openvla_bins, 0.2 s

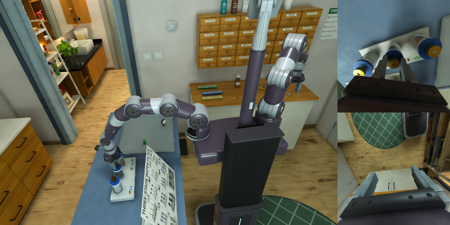R 758 -132 1262, 6 81 59, -99 11 -4, 94. L -326 320 1227, 6 80 59, 39 -56 73, 35. Base. Camera 1111, -6 -81 -59

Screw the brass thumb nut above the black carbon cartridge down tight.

128 128 128 128 128 128 255 128 128 128 128 128 127 82 128 128 128
